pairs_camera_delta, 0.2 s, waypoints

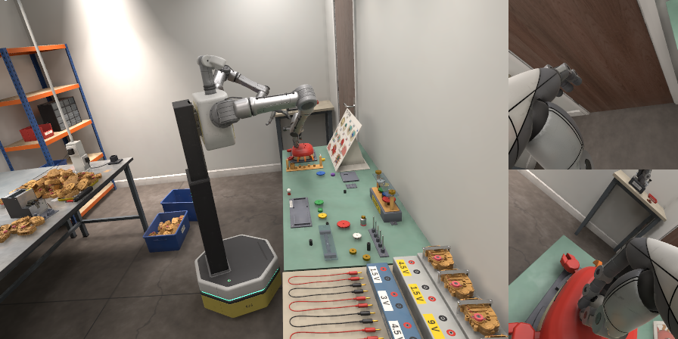R 278 -157 2130, 15 89 44, 1 -44 90, 0, tips 17 41 133, 25 50 133, 6 62 135, -12 47 60. L 179 -340 2390, 15 91 38, -89 29 -35, 104, tips 6 38 115, 25 -142 112, 7 -143 113, -11 -143 109. Base. Camera 807, -15 -91 -38

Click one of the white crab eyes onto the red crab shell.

R: position x=+2 y=+14 z=+6 rotation rx=-0.3 ry=+0.0 rz=+0.3 thumb thumb_x=+3 thumb_y=+27 thumb_z=-12 index index_x=-3 index_y=-8 index_z=-3 middle middle_x=+0 middle_y=-15 middle_z=-7 ring ring_x=+0 ring_y=+0 ring_z=+0 | L: position x=+0 y=+0 z=+0 rotation rx=+0.0 ry=-0.1 rz=+0.1 thumb thumb_x=+0 thumb_y=+1 thumb_z=-1 index index_x=+0 index_y=+0 index_z=+0 middle middle_x=+0 middle_y=+0 middle_z=+0 ring ring_x=+0 ring_y=+0 ring_z=+0 | base forward=+0 left=+0 turn_left=+0.0
